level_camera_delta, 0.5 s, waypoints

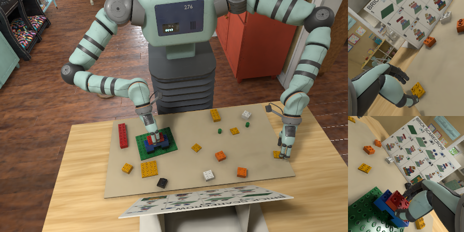R -130 719 530, 1 100 0, 30 -1 -95, 26, tips 13 17 104, 18 56 105, 4 56 105. L 354 765 480, -1 100 0, 15 0 99, 40, tips 13 -13 104, 18 -65 105, 4 -65 105. Base. Camera 1594, -6 75 66, 100 8 0

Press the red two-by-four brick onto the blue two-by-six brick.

R501514500500500500485t502523494i499486495m500493497 L500500500500500500501t500500500i500500500m500500500 B500500500
